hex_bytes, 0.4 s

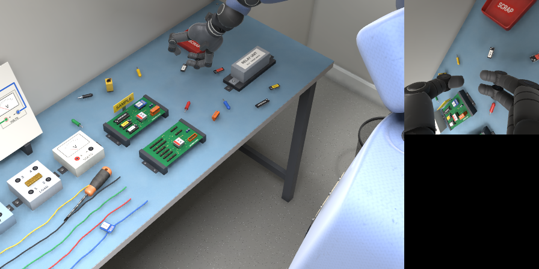R -51 1257 1499, -55 80 24, 82 57 -2, 28, tips 0 -26 158, 15 25 161, -15 25 160. Base. Camera 1373, 1 74 68, 100 -1 0

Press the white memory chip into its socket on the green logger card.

9878839543B2719943CF78008008008008008008008008007FF7FE7FD
